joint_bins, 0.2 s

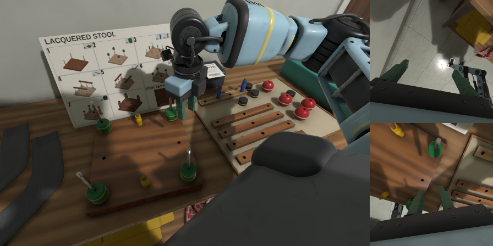R joints 127 58 -89 115 -84 94 44, 463 -276 136, 0 1 -100, 23 -97 -1, 37. L joints -17 72 71 118 89 -115 12, 303 547 156, 0 0 -100, 0 -100 0, 110. Torso joints 362. Base. Head -39 47. Camera 192 -50 463, 53 -43 -73, -63 -78 0

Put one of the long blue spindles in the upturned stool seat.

132 143 122 114 126 126 100 85 128 128 129 128 129 127 128 255 127 128 128 128 128 128
